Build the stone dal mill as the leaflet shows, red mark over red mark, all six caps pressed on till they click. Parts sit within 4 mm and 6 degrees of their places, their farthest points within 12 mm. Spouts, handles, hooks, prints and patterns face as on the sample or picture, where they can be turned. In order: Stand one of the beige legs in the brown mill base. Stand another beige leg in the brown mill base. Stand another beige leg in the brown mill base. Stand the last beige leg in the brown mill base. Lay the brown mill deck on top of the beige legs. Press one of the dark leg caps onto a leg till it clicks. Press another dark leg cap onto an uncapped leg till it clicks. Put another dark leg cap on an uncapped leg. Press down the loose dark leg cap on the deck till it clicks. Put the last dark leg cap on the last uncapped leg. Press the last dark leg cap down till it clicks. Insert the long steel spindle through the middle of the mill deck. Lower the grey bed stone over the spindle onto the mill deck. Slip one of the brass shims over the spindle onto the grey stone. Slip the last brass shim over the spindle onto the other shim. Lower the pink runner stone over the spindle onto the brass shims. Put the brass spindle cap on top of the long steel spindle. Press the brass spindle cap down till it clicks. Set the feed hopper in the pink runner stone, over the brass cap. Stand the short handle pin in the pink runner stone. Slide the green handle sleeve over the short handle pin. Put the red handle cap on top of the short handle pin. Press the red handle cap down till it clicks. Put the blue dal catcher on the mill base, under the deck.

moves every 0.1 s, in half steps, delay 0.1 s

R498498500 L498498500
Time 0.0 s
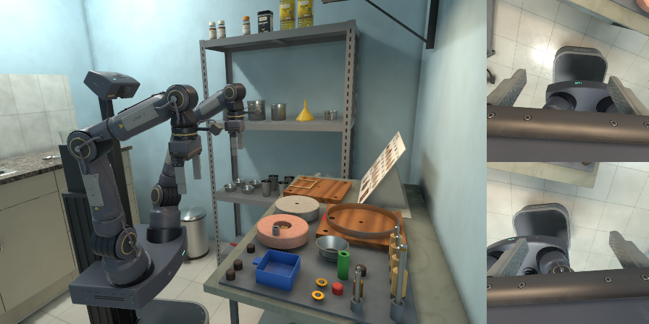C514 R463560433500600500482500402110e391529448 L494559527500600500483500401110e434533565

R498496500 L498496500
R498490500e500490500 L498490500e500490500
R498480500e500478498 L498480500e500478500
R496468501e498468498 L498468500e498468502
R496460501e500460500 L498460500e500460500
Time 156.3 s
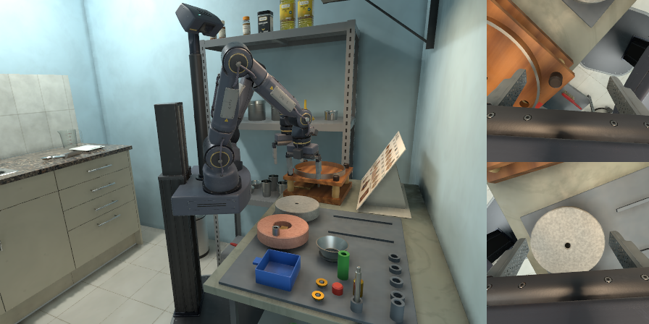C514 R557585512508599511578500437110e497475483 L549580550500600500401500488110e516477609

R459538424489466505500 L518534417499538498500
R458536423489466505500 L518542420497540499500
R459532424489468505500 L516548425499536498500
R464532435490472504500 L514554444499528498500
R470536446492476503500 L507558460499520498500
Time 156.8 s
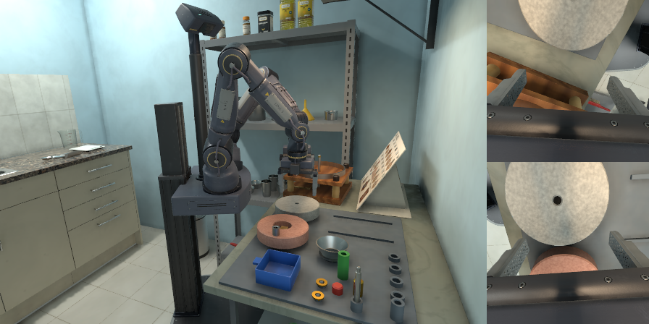C514 R547594492502600503593500463110e496476479 L554591529500600500402500521110e529488592

R481532467495484503500 L504550481498510501500
R490522485497492502500 L501534494500504500500
R496512498 L501518502
hold
hold
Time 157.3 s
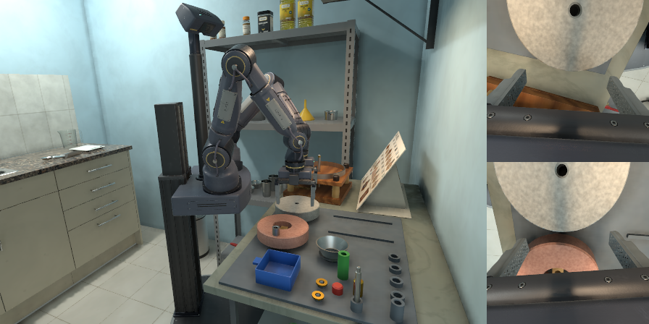C514 R544601485500600500596500472110e499478477 L556601525500600501404500528110e534495584

R498498501
hold
hold
hold
R499498506
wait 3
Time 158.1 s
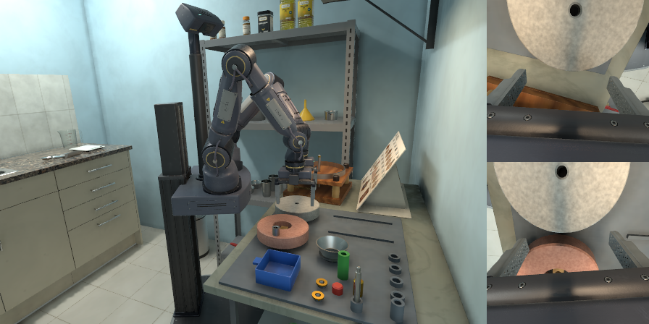C514 R544601486500600500596500472110e499478478 L556601525500600500404500528110e534495584

R499508503 L496508500
R499518506499500498500 L496518500
R499528506 L497530499
R499534506 L497536499
R498536504 L497536499497500499500
R498534504 L497532499
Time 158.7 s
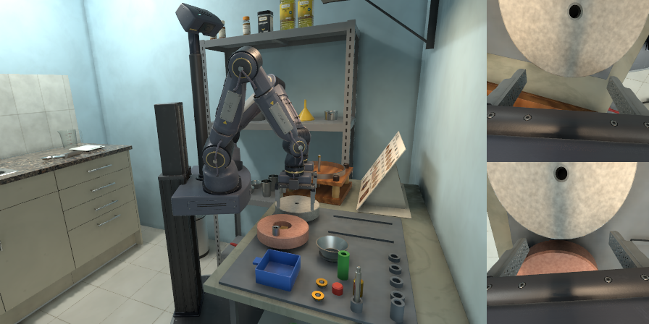C514 R544606486500600500596500472110e505480478 L555606525500600500404500528110e536498582

R500524507 L496524498
R500514512 L496516493
R504506517 L494506487
R503502519 L494500483
R506498520 L492498484
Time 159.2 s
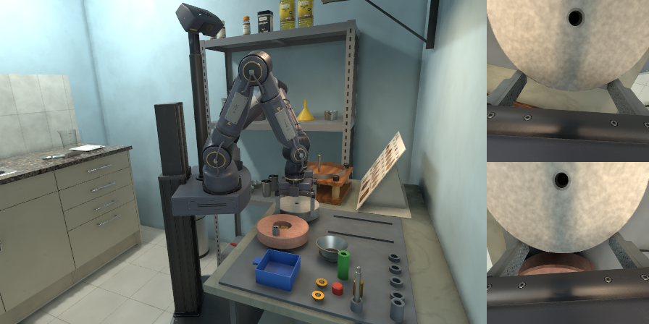C514 R544612488500600500596500472110e512482479 L555612523500600499404500528110e537501579

R507498526 L490498478
L489498476
hold
L489498476494500502500
hold
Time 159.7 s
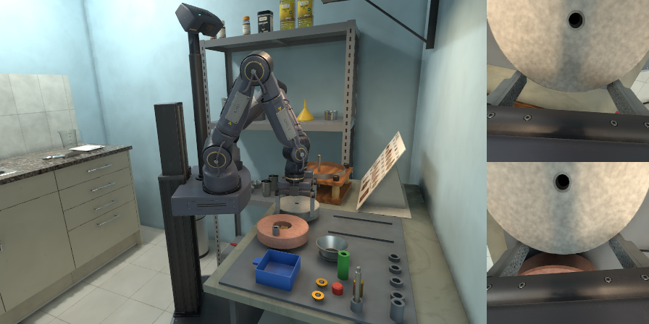C514 R544612488499600497596500472110e513482480 L555612523501600502404500528110e536501578

R508498528
R508492528 L489492476
R508484528 L489484476
R508466528 L489466476
R510448527 L491446475
R512434530 L492428477
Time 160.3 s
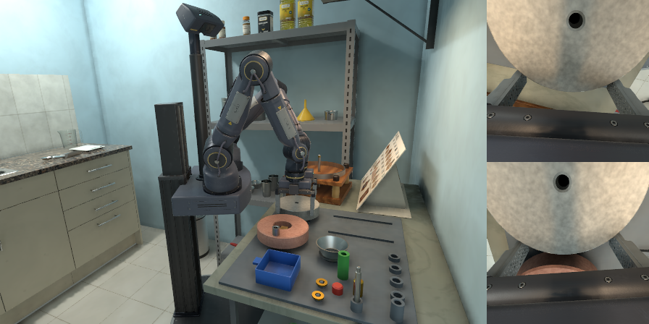C514 R544610489498600497596501472110e511481481 L555611524501600504404499528110e536500578

R517428534507498496500 L498420482491498501500
R527422542507496496500 L505414492
R534418550 L512412500490496499500
R540418560506496494500 L517412508488496500500
R546418565506494494500 L523414514489494502500
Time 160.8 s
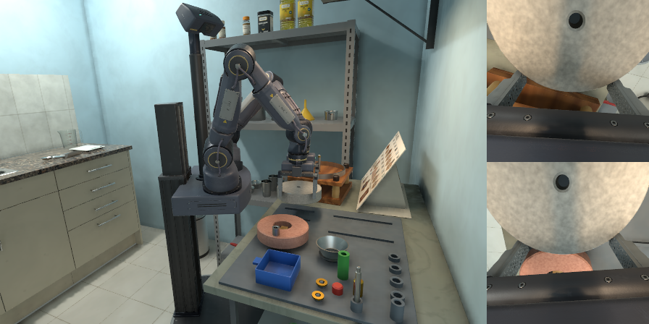C514 R548594493498600497596501473110e499476480 L558595528501600504404499527110e533493586

R551422569507494496500 L527416521491494501500
R552428574507494496500 L528422522491494501500
R554430577506494494500 L532424527491494501500
R557434582507492493500 L534430531490494499500
R559438586508492495500 L536434534490492499500
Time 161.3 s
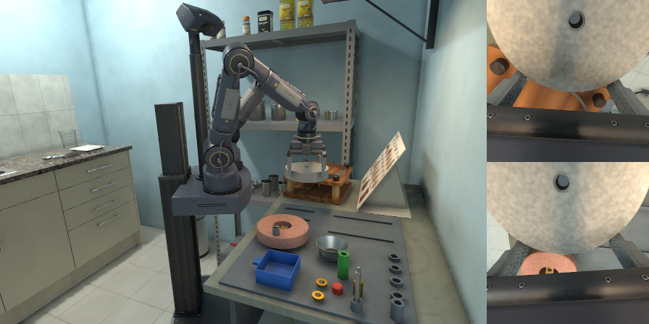C514 R559578504498600496597501478110e498475483 L567579539500600504402499522110e530487598

R560442587508492495500 L537438536491492501500
R560444587507492496500 L539442535491492501500
R561446589507492496500 L540444536491492501500
R558450587508492495500 L537448536491494501500
R551456584508494495500 L534454531490494499500
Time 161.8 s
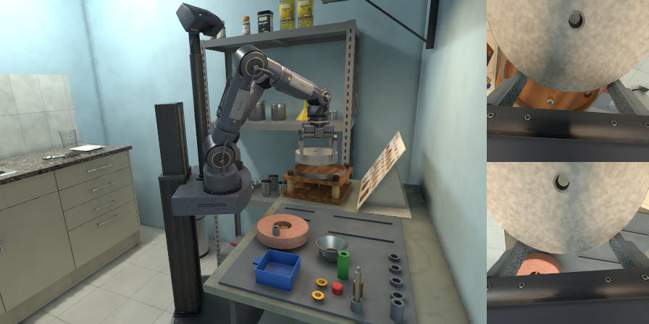C514 R573567519498600496599501485110e509477489 L579567555500600504401500515110e528485608

R543466575508494495500 L527466521
R534480564 L521478510493496500500
R521492548 L508490495493498500500
R509496537508498495500 L499496484
R502492529
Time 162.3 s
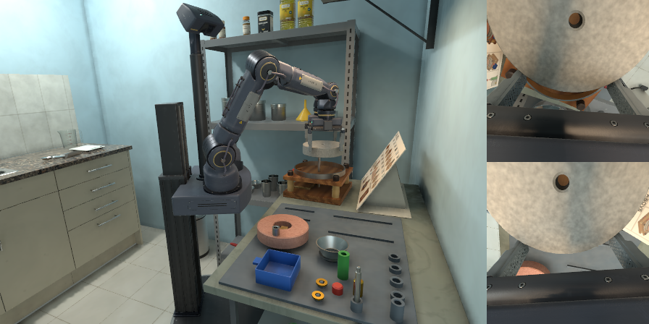C514 R583563530498600496599501489110e518481495 L588563566500600504401500511110e529485613

hold
hold
R501484535 L492486479
R501484542 L492486488
R503484557 L495484503
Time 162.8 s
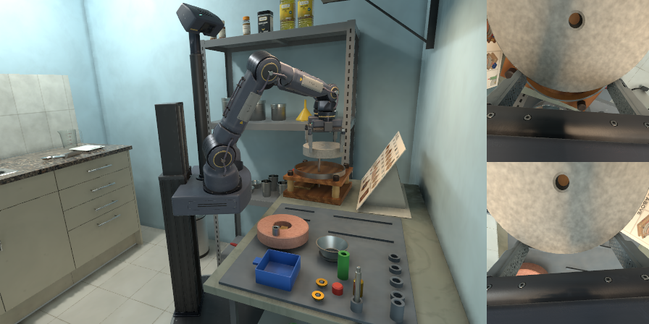C514 R583564531499600496599501489110e518481496 L588564567501600503401500511110e529486613

R505484571 L496484517
R505486582 L497486528
R505484587 L495486534
R505484589 L497486535
R504484585 L496486531
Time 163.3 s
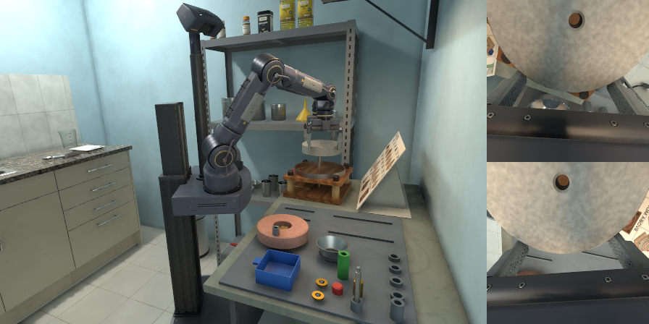C514 R585564543499600496599501489110e522483501 L589564579501600503401500510110e526484619

R504490573 L496490519
R501494561 L494496506
R501500547 L493502493
R501502535 L493506481
R499504529 L493508474
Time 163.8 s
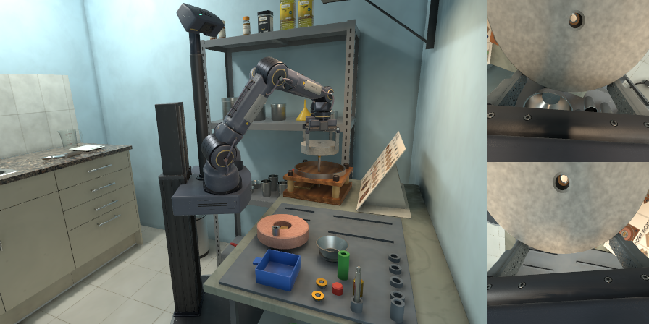C514 R585567553499600496599501489110e526485508 L590567589501600503401500510110e524484625

R499504524 L492508472
R500502526 L492506472
R500500526 L492504472
R500506526 L492508472
R500514526 L492516472
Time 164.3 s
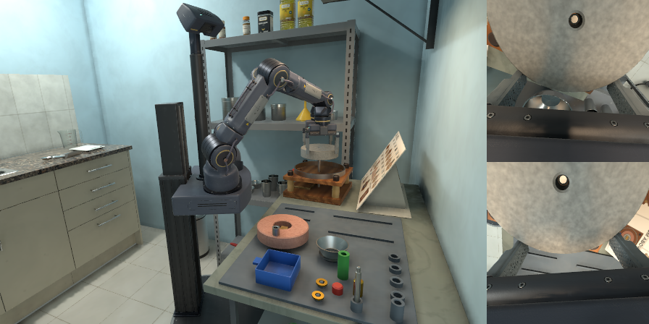C514 R586572553499600496599501489110e528486509 L590572589501600503401500510110e525485625

R500520526 L493524471
R502522525 L493528471
R500526526 L493530471
R500526526 L492528472
R500524526e510508515 L493526474
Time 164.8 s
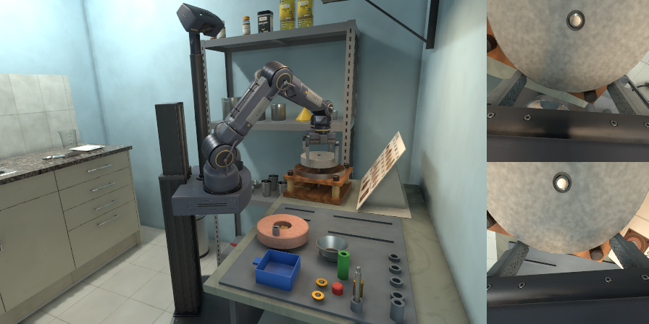C514 R586582553499600496599501489110e531489510 L590582589501600503401500510110e529487624

R500522526e510508515 L494526473
R500514526 L493520471
R500508526 L493512471
R503500527508500495500 L494504473
R503496527 L494500473
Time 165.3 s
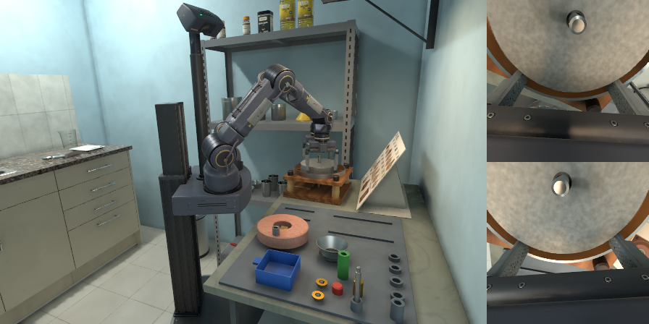C514 R585591553499600496599501489110e533491512 L590590589501600503401500511110e532490623

R503492527
L493492471
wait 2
R501492516 L495492482
R500492507 L496492493
R499492498 L497492502493500500500
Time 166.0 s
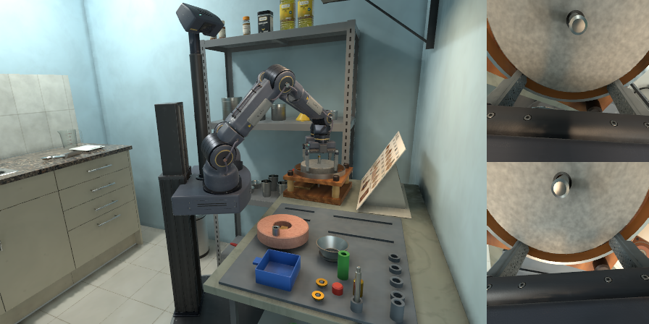C514 R585591553499600497599500489110e534491512 L590591589501600502401501511110e533490623

R498490489 L498490511
R497482488 L497488514
R497474492 L498482508
R497456492500502500500 L497468502
R494444483500506500500 L493454504500496500500
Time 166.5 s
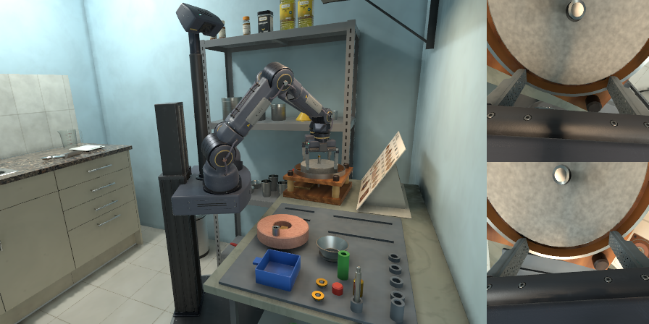C514 R585588551501600499599499489110e532489509 L590589591501600499401501511110e531489626

R486450459500516500500 L480448513500486500500
R479468433500526500460 L469448522500476500500
R476492414500534500460 L461464528500472500500
R475508405500536500460 L458478531500470500500
R471514400500538500500 L458488534500468500500
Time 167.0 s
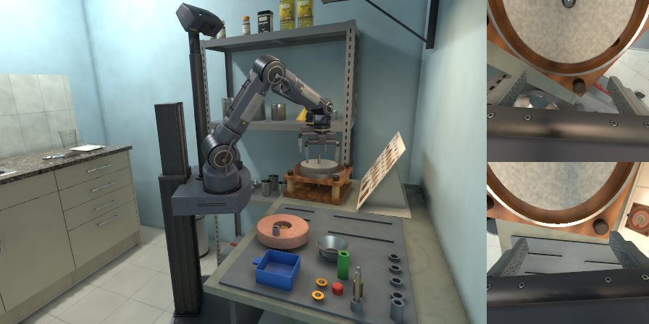C514 R582579539501600499596499473110e523483501 L584577595501600499400501497110e522483629

R471514400500538500460 L457492532500468500500
R471514400500538500460 L457494532501468502500
R471514400500538500470 L457492532501468502500
R471514400500538500500 L457492532500468500500
R471514402500538500500 L458492531500468500500
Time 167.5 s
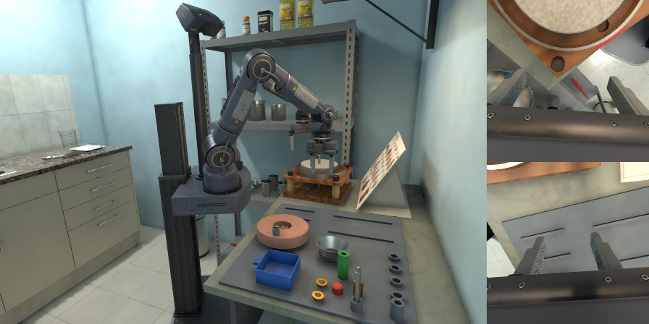C514 R575583513501600500581499442053e514479490 L574575604501600500405501468110e511478632

R470514401500540500500 L458494534500466500500
R471514400500538500500 L457492532500468500500
R473514401498538501500 L457492532500468500500
R471514400498538501500 L457492532501468502500
R471514402500538500500 L458494534499468503500
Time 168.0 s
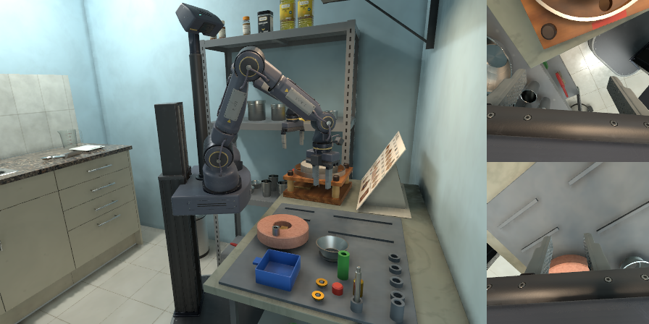C514 R568587487500600499557499418041e507478483 L563574612501600500418501442110e499475635

R471514400500540500500 L458494534498468501500
R473514401500538500500 L458492534500468500500
R472514404500536500500 L457492532500468500500
R472514404500538500500 L457494532500468500500
R473514401500540500500 L457494532500468500500
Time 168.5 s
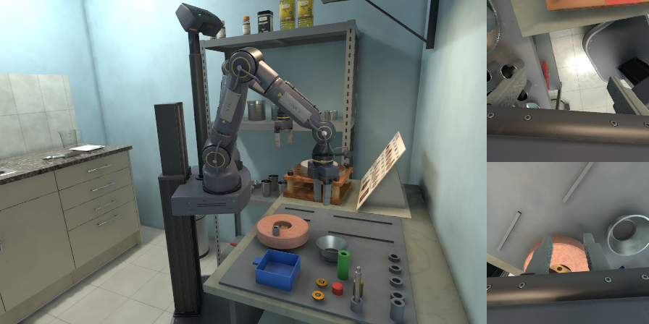C514 R561591462500600500526500403041e505480477 L552572620501600500438500421110e487473637

R473514401500538500500 L459494533501468502500
R471514400500538500500 L457492532501468502500
R472514404499538498500 L457492532500470500500
R471514402497538499500 L457494532500468500500
R470514401498538501500 L458494534500468500500
